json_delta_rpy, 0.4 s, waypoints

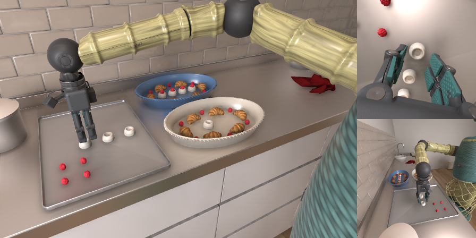R 758 230 59, 0 -2 -100, 99 -16 0, 47. Base. Camera 107 366 475, 68 -51 -53, -60 -80 1

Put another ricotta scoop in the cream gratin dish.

{"arm": {"position": {"x": -1.3, "y": -0.5, "z": -34.5}, "rotation": {"roll": 0.0, "pitch": -0.1, "yaw": 0.0}}}
